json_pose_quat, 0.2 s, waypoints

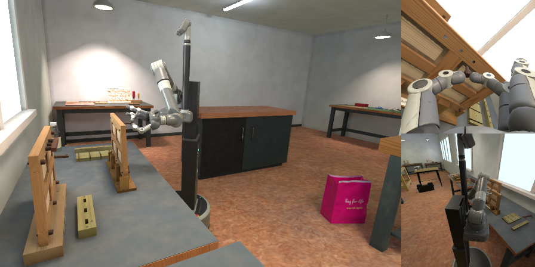R 180 640 304, 87 48 -5, 39 -65 65, 7, tips 0 -18 158, 30 103 174, 0 13 160, -30 95 176. Base. Camera -348 1955 567, 9 -97 -22, -99 -10 5
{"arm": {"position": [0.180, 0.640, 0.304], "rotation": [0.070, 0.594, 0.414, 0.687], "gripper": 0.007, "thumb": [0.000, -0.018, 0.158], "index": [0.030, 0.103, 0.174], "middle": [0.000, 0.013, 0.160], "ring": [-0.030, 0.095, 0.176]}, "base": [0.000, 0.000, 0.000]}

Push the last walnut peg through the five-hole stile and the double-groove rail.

{"arm": {"position": [0.174, 0.668, 0.312], "rotation": [0.072, 0.563, 0.413, 0.712], "gripper": 0.000, "thumb": [0.000, -0.012, 0.155], "index": [0.030, 0.108, 0.170], "middle": [0.000, 0.003, 0.155]}}
